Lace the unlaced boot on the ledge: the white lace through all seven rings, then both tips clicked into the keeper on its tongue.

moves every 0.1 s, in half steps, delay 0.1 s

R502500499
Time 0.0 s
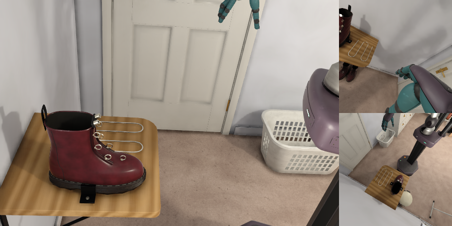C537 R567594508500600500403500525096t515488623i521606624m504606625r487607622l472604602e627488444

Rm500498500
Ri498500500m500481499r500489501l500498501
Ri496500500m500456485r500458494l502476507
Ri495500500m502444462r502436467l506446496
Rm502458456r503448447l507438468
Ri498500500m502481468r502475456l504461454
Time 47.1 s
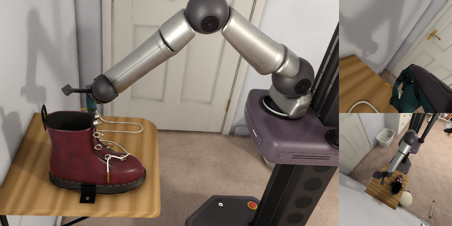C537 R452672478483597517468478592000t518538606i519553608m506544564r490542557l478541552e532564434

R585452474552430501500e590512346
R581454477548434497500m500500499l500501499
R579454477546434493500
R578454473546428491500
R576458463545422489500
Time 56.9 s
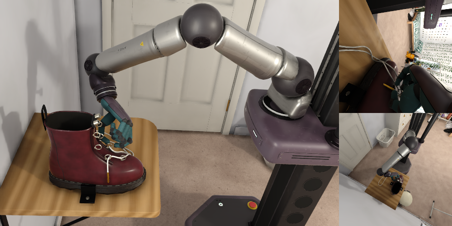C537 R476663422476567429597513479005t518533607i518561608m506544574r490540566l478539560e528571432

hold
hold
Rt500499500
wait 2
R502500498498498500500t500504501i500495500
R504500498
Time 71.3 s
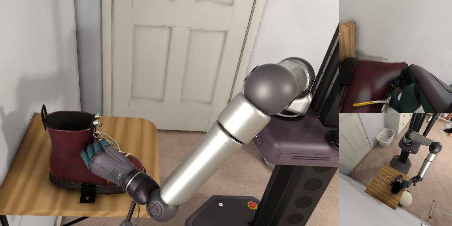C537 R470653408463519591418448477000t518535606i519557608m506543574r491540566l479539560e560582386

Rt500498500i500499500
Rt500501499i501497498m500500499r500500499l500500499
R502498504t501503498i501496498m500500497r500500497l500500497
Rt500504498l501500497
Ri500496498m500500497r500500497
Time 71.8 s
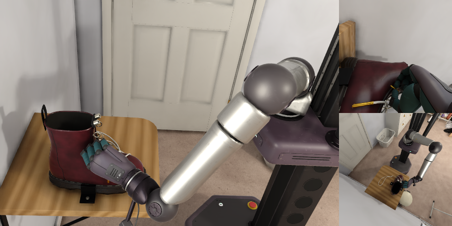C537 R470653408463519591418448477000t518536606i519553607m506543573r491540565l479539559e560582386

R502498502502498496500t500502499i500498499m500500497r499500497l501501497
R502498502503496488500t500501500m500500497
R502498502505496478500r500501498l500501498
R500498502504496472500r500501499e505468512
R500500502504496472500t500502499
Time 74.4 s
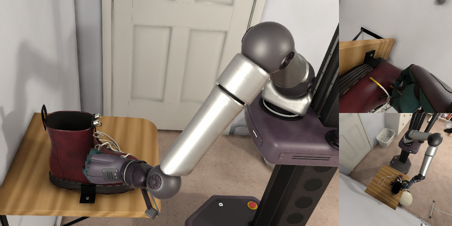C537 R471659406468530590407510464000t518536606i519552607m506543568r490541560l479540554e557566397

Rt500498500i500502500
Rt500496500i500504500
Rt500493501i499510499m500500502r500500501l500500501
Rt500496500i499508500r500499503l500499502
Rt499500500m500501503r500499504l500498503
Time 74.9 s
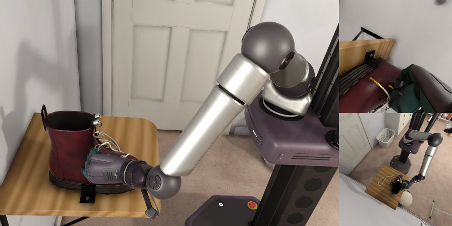C537 R471659406468530590407510464003t518532606i519557608m506543568r490541560l479540554e557566397

Rt500502500m500500504r500500504
Rm500500504r500500502l500500502
Rm500500502r500500502
Rm500500501l501500502
Rm500500501
R504496496l500500501
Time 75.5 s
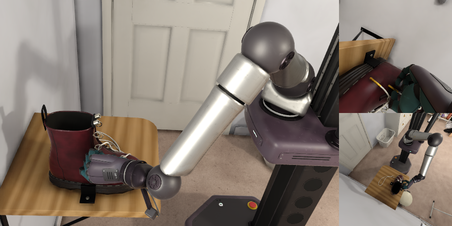C537 R471659406468530590407510464006t518532607i518562608m506543573r490540566l479539559e557566397

R507494488
R511492479
R512490473
R511490477
R507492486
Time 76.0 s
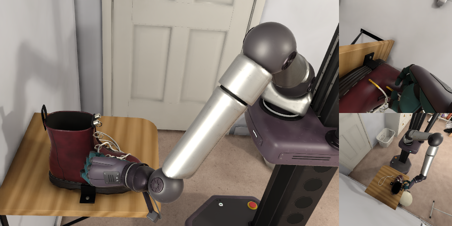C537 R472658402468530590407510464006t518532607i518562608m506543574r490540566l478539559e557565397

hold
hold
hold
R506504502492504501500
R510510501482506499500
R514514501474508500500
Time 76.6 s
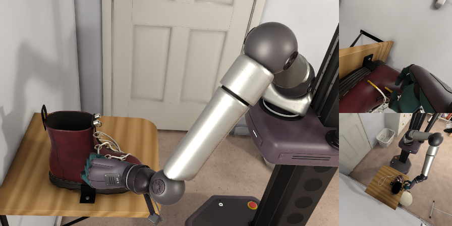C537 R473658401469531590407510464006t518532607i518562608m506543574r490540566l478539559e558565397

R516518503468508500500
R518518503466510498500e503482512
R518520505464510498500e503480514
R518518503466510498500
R516516503470508500500
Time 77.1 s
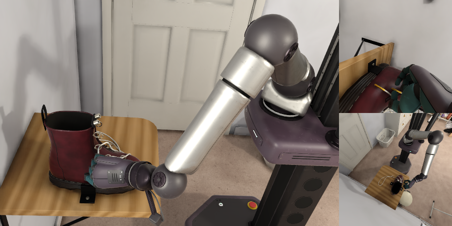C537 R476662401474549583405504468006t518532607i518562608m506543574r490540566l478539559e558562399

R512512503478506499500
hold
hold
hold
hold
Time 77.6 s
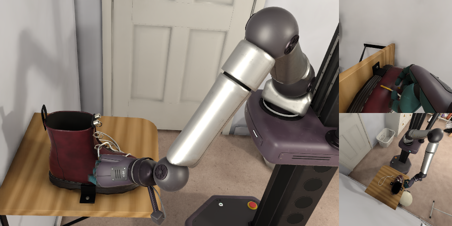C537 R478665401477560577404500472006t518532607i518562608m506543574r490540566l478539559e558560401

R500502504508504499500
R496508506516510497500
R495514510522514495500
R495518514526516492500
R495516518520512495500
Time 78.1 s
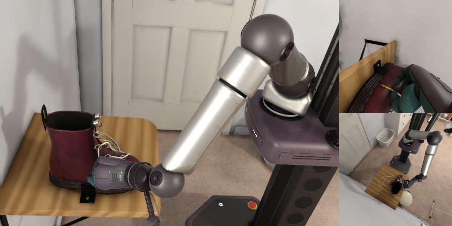C537 R478666402483554582403504477006t518532607i518562608m506543574r490540566l478539559e556563400

R497514520514508497500
R499508516
R499504510
hold
hold
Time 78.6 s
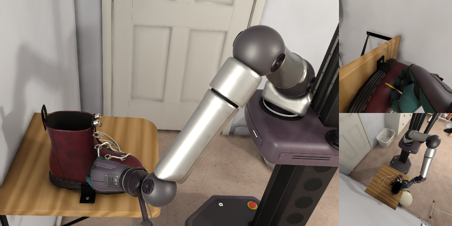C537 R477669404488548587402507482006t518532607i518562608m506543574r490540566l478539559e553568398

hold
R502498504t500505500i500495500
R500498504500500498500
hold
Ri501495500
R502500506i501495500
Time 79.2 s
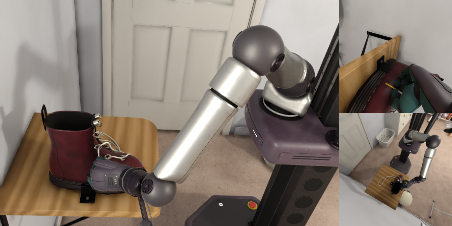C537 R477669405488548587402507482000t518536607i518558608m506543574r490540566l478539559e553568398

Rt500501500
Rt500498500i499500500
Rt500501499i500497499m500500499r500500499l501500499
Rt500503498i500496498m500500497r500500497l501500497
hold
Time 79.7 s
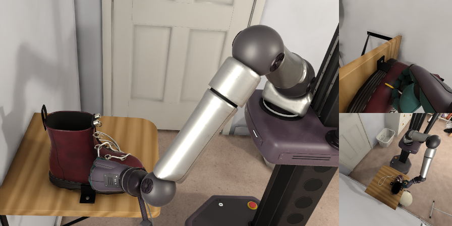C537 R477669405488548587402508482000t518537606i519554607m507543574r490540566l479539559e553568398

Rm500500497r500500497
R502496502m500500497r500500497l500500498
R511488491500494502500m500500497r500500497l500500498
R523476480500486502500m500500497r500500497l500501498
R547464481502464506500
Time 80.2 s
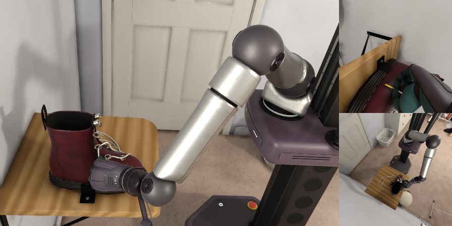C537 R477669405488548587402508482000t517537606i519553607m507544569r490540561l479539555e553568399

R569456489507444510500t501504499i501496499m500500497r500501498l500501498
R586454500517428509500m500500497
R595456506527422508500i501496498r500501498l500501498
R591462508538424506500m500501498
R583466509548428503500t500505498i500496498r499501499l500501499
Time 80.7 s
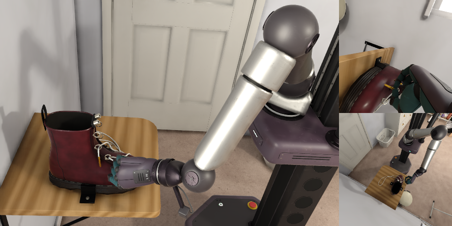C537 R488660402454540580415506448000t518538606i520552608m507544565r491541558l478540553e567556398

R567470510558434500500r499501499e560476496
R547474513564438498500t500504498
R517480517570442495500t501503498i501497498m500500501r500501500l500500501
R491486521572446493500m500500502r500500502
R471490524576450491500m500499503l501499502
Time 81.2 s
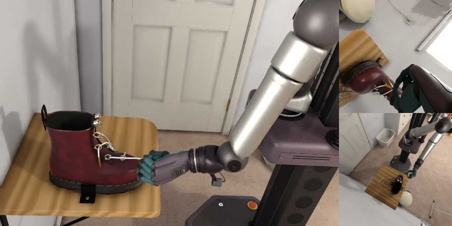C537 R499653403421513560446532422000t517538606i519552608m507545564r490542557l478541552e579550398

R462494525575454489500t500503499r500499502l501499502
R458494527577456487500
R456492527577458487500
R456492527577458487500t500504498i500496498r500501500
R456492525577456489500m500501499r500501499l500501499
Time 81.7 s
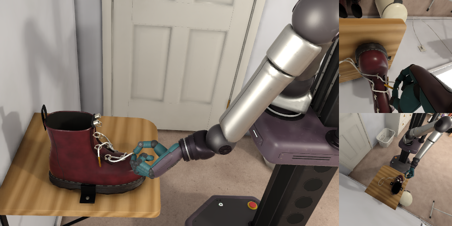C537 R491651406406495533474574437000t518538607i520552608m507544567r490541560l479540554e578549400

R458492525578456491500t501505497i501495497m500501498r500501498l500501498
R458490525576458493500
R461492523566464494500m500500498r500501498
R463494518554470496500t500504498i500496498
R461496513536480498500t500503499i500497499m500500501r499500500
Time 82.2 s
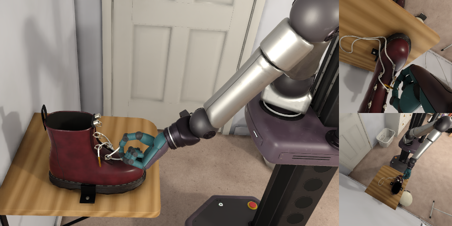C537 R482650409400492500492597479000t518538606i520552608m507545565r490542558l478541552e577549401

R460500507r500499501l501499501
R470500502m500500503r500499502l501499502
Rr500499502
hold
R502498502500500500500
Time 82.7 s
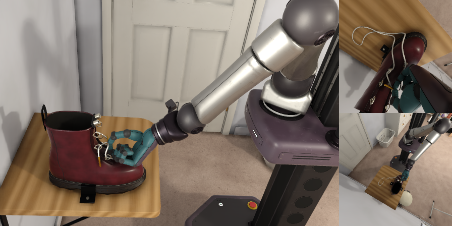C537 R475650410401494490494600494000t517538607i519552609m507544567r490542559l479540554e573550400

R502498502
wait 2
R500496500496498494500
R498496498489496487500
R496492500480492475500
R492490503474490468500
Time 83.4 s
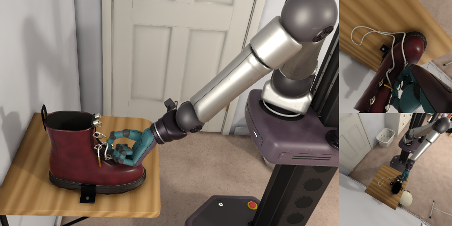C537 R475650410401496489497600492000t517538607i519552609m507544567r490541560l479540554e572549403

R486488505474490468500
R482488505476492471500
R484488503t500504498i500496498
R490490503491496491500
Rm500500499r500501499
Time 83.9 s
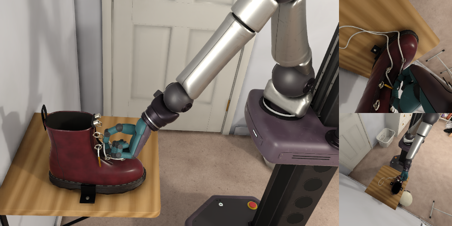C537 R472650410402514484517596477000t517538607i519552609m507544567r490541560l479540554e563539427

Ri501497498
Rm499500500r500500501
R502500502m500500501
hold
hold
